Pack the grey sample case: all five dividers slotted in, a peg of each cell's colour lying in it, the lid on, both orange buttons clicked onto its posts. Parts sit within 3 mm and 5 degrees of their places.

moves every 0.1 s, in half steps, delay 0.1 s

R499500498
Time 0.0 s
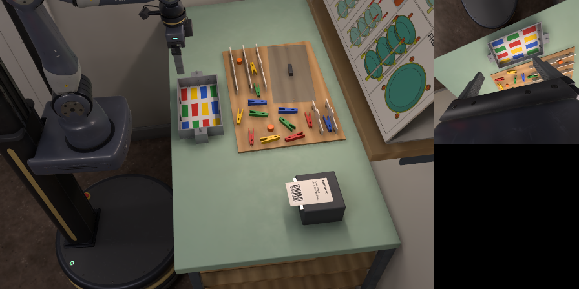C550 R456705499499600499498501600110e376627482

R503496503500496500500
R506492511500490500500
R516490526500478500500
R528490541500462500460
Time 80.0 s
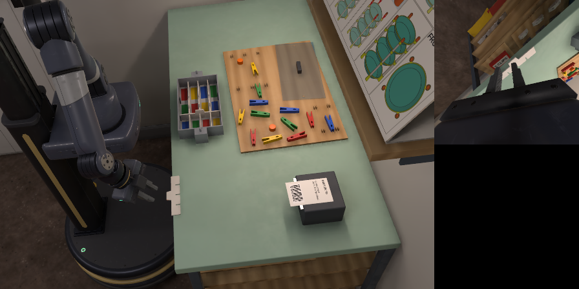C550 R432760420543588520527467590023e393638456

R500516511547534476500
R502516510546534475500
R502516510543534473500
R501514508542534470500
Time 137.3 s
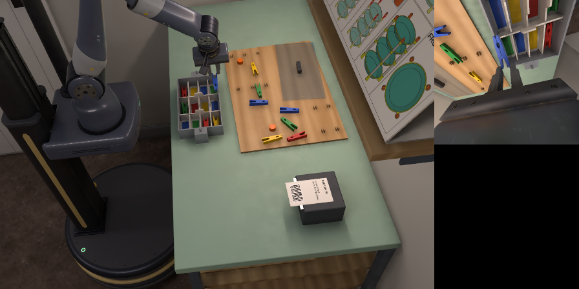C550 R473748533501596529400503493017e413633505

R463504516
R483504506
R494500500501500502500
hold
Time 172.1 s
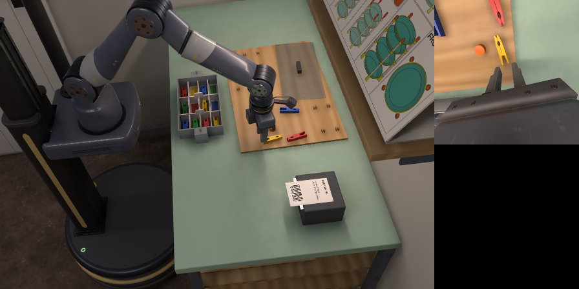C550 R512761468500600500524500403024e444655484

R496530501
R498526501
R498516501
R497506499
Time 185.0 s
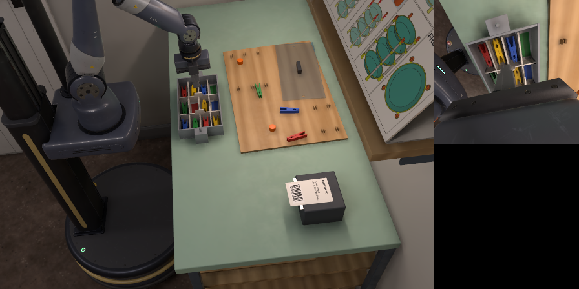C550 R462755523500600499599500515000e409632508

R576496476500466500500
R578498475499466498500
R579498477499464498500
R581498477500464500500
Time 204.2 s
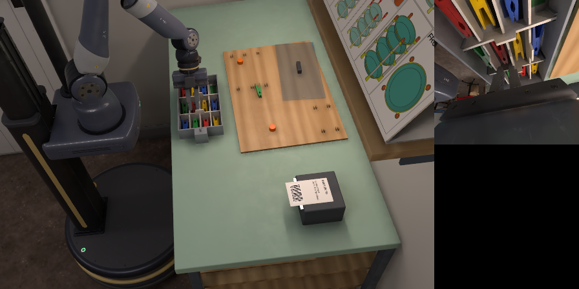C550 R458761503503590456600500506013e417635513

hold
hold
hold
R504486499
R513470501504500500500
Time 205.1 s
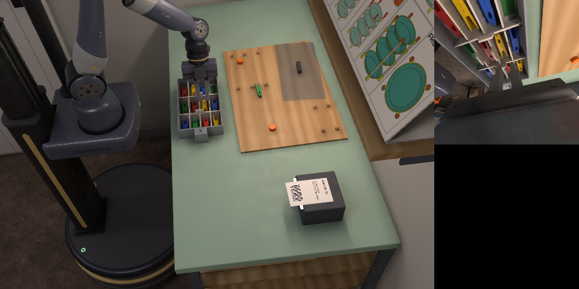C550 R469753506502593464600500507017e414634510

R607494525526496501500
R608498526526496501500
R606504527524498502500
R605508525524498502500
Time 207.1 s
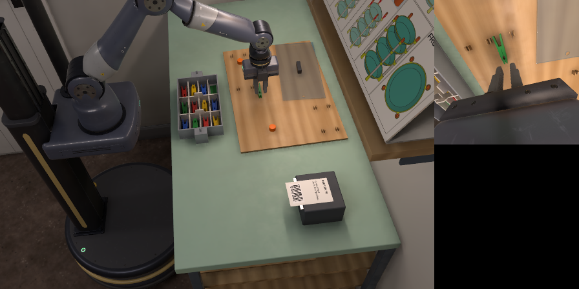C550 R514760517500600500599500511017e445654508

R497516497
R497524497
R497530499
R497524499
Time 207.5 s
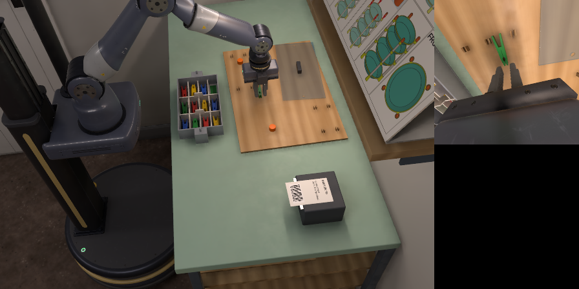C550 R514764517500600500599500511017e446655508

R497516499
R499506498
hold
hold
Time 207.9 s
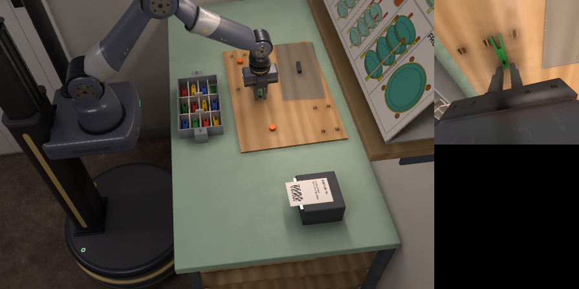C550 R514768517500600500599500511017e448657508

R497498499500500500497
hold
R497498499500500500497
hold
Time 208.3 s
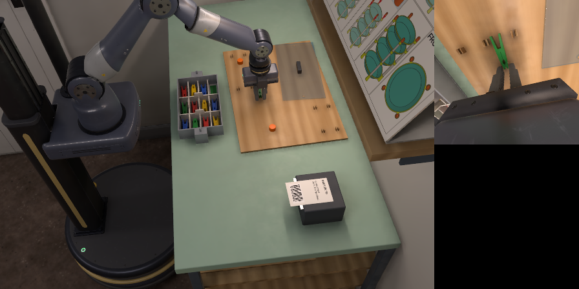C550 R514768517500600500599500511011e448657508

R497498499500500500497
hold
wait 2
R500484500
R496464500
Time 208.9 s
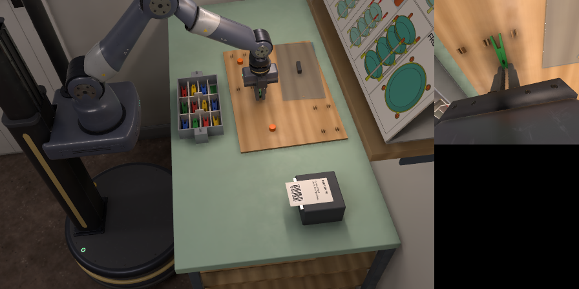C550 R514768517500600500599500511010e448657508

R480440503496500500500
R460428506489500500500
R432434512480502497500
R407454515471504498500
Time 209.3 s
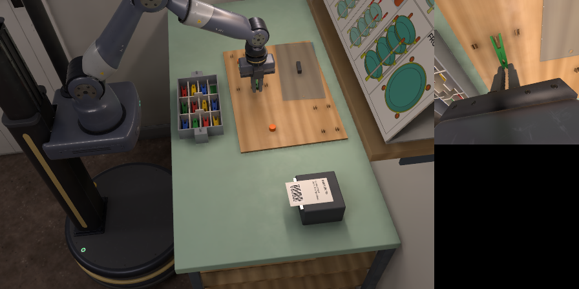C550 R511759517500600498599500511010e441650509

R395470517468506499500
R391480517466506500500
R395486515468504499500
R407492515472504500500
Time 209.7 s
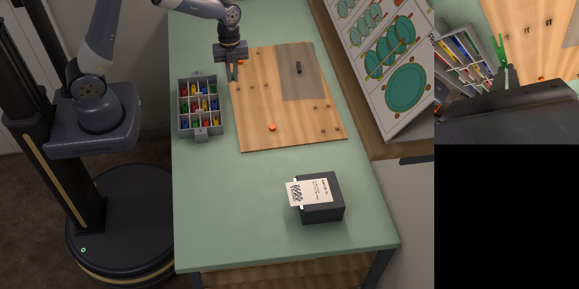C550 R489749521502596473600500507010e425640515

R431502510478504499500
R460510506487502500500
R481508501
hold
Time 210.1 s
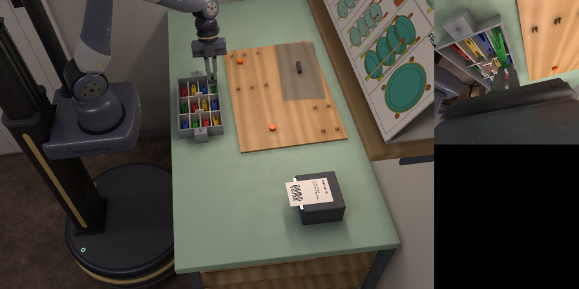C550 R474749524502591458600500505010e418637520

hold
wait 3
R500500500
hold
R499500498
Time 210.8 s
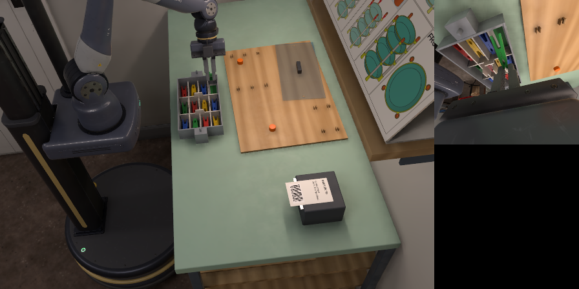C550 R473749524502591458600501505010e418638520

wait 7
R499506498498500501500
R499516498
R501530497499500503500
R501538497
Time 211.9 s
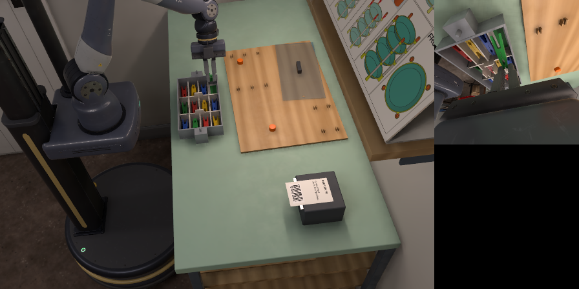C550 R474751524501590457600501505010e420638521

R500538500
R497532499
R499524498
R499514498500500500503
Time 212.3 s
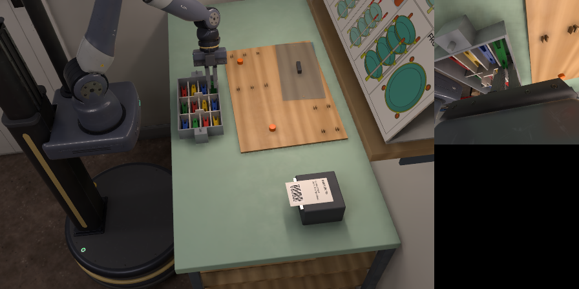C550 R474759524500590457600502505010e425642523

R499508498
hold
hold
hold
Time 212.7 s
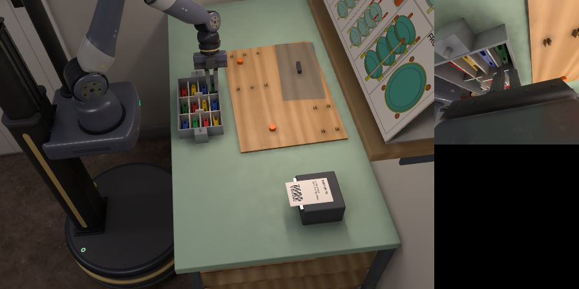C550 R474762524500590457600502505013e426643524

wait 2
R499482498
R497466499502498499500
R492458501513498500500
R483458500523500500497
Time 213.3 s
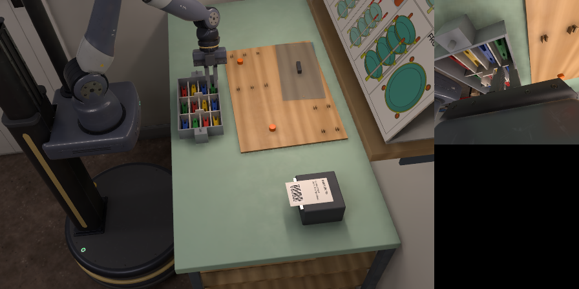C550 R474757524501591458600502506013e424641523

R478472499532500499500
R475492503536498500497
R475502503537498501500
R477506502537500501497
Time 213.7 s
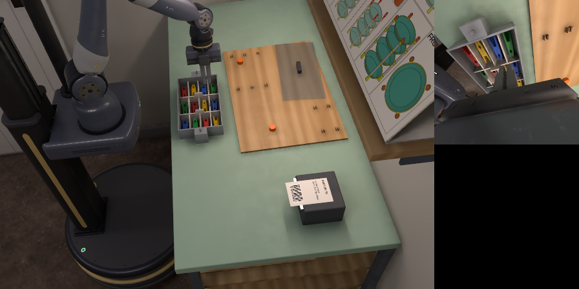C550 R469753524501598478600500507004e415635514

R483514500528500500500
R487518500517498500500
R494514500509498501500
hold
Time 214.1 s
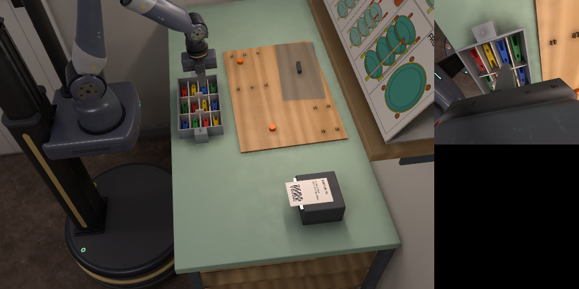C550 R465756525500600499600500508000e412633509

hold
hold
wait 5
R497506510500502500500
R497516520
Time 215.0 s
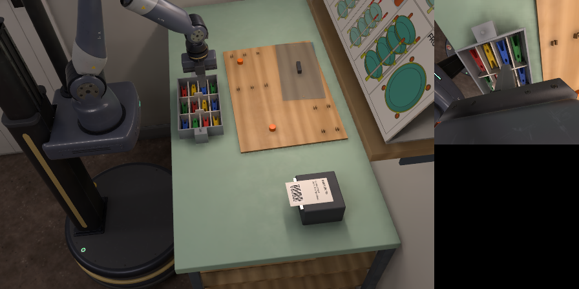C550 R465756525500600500600500508000e413633509

R498530522
R497538516498502501500
R496534508
R499526503500500500500
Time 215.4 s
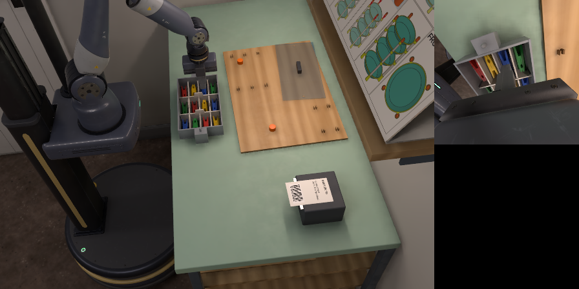C550 R465763530500600499600500506000e417636513

R499518498
R499510498
R499504498
hold
hold
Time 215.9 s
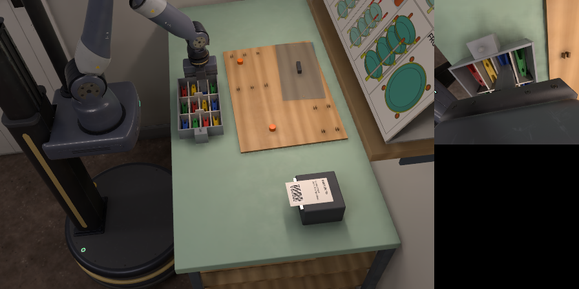C550 R465766530500600499600500507000e421637514

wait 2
R497504499
hold
R496504501
hold
R497504503
hold
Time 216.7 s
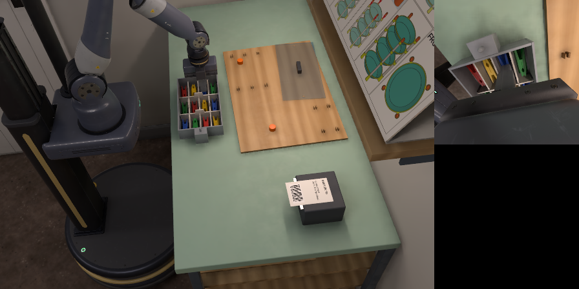C550 R465766530500600499600500506000e420637514

hold
R496504501
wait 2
R496500501
R496494501
R496484501
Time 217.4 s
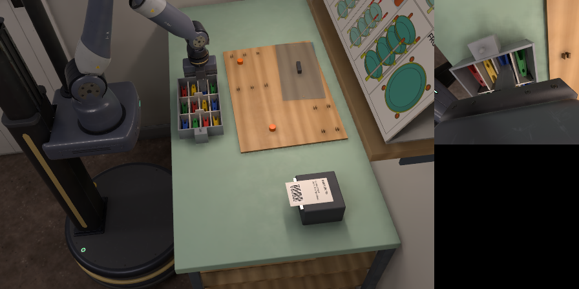C550 R465766530500600499600500507000e420637514

R499474498
R500464487
R501460478
R502468476
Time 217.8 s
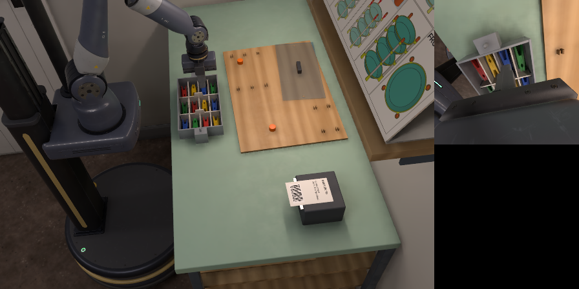C550 R465760529500600499600500507000e416635512

R502480482
R500492489
hold
hold
